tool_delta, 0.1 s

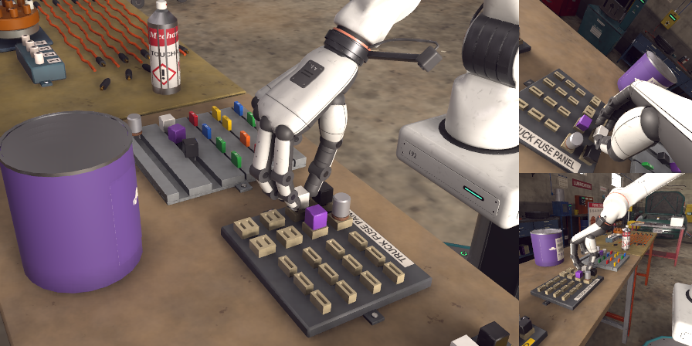R 66 485 757, 0 100 1, -84 1 -54, 17, tips 22 47 176, 34 86 178, 9 86 178, -15 61 80, -32 60 72. Base. Camera 532, 1 52 85, 100 -2 0

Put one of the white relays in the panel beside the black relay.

R500498503500500500502t500498500i500501500m500501500r500500500l501500500 B500500500
